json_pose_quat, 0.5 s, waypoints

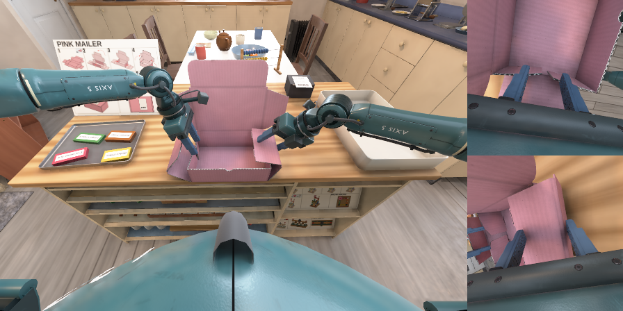R 507 -116 886, 32 53 -79, 1 -83 -55, 64. L 500 122 889, -1 -27 -96, -100 0 1, 49. Base. Head 0 48. Camera 106 -1 1273, 67 0 -74, 0 -100 0
{"right": {"position": [0.507, -0.116, 0.886], "rotation": [0.286, -0.944, 0.042, -0.157], "gripper": 0.064}, "left": {"position": [0.500, 0.122, 0.889], "rotation": [0.098, 0.701, -0.701, 0.094], "gripper": 0.049}, "base": [0.000, 0.000, 0.000], "head": [-0.001, 0.839]}

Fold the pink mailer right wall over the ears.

{"right": {"position": [0.509, -0.088, 0.874], "rotation": [0.058, -0.984, 0.005, -0.171], "gripper": 0.061}, "left": {"position": [0.500, 0.124, 0.878], "rotation": [0.099, 0.702, -0.700, 0.086], "gripper": 0.050}}
